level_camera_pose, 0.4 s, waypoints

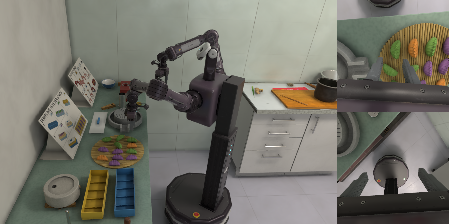R -2 812 1816, 0 100 0, 54 0 84, 110. L -171 936 1428, 1 100 -1, -6 -1 -100, 42. Base. Camera 1055, 3 50 87, 100 -6 0
R500703704500600500554500584110 L457734607501600499494499400042 B500500500

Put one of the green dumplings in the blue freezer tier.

L457755605500600500496500400042
